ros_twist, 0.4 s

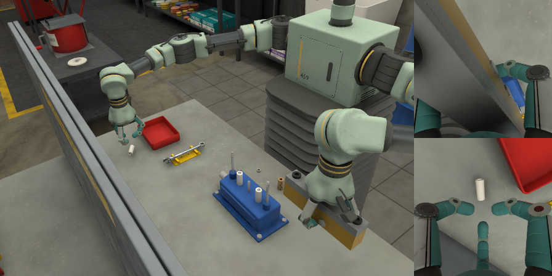R 651 -358 72, 1 0 -100, -39 92 0, 30, tips 0 -23 133, 20 12 133, -20 11 132. L 465 351 186, 4 0 -100, 100 0 4, 27, tips 0 22 133, 19 -11 133, -18 -11 132. Base. Camera 893 621 777, -40 -69 -60, -83 55 -7

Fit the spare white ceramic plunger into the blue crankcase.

right_twist: {linear: {x: 0.000, y: 0.001, z: 0.001}, angular: {x: 0.00, y: 0.00, z: 0.00}}
right_gripper: {position: 0.030}
right_thumb: {thumb_x: 0.000, thumb_y: 0.000, thumb_z: 0.000}
right_index: {index_x: 0.000, index_y: 0.000, index_z: 0.000}
right_middle: {middle_x: 0.000, middle_y: 0.000, middle_z: 0.000}
left_twist: {linear: {x: 0.001, y: 0.001, z: -0.001}, angular: {x: 0.00, y: 0.00, z: 0.00}}
left_gripper: {position: 0.012}
left_thumb: {thumb_x: 0.000, thumb_y: 0.000, thumb_z: 0.000}
left_index: {index_x: 0.000, index_y: 0.000, index_z: 0.000}
left_middle: {middle_x: 0.000, middle_y: 0.000, middle_z: 0.000}
cmd_vel: {linear: {x: 0.000, y: 0.000}, angular: {z: 0.000}}
